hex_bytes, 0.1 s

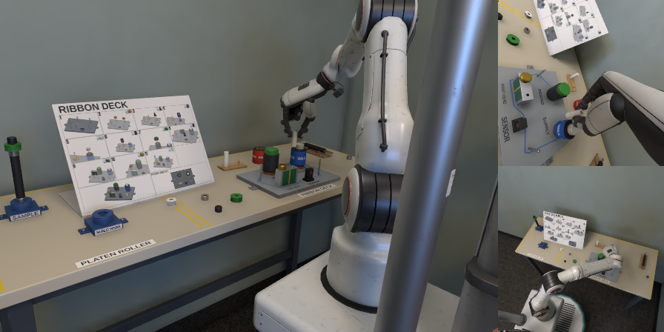R 172 296 1262, 3 95 30, -98 -2 18, 4, tips 21 47 176, 23 80 178, 10 64 89, -15 61 79, -31 60 72. Base. Camera 450, 2 32 95, 100 -5 0

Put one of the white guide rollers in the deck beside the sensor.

8327008017EB80E7C3FFF800800800800800800800800800800800800800800800800800800
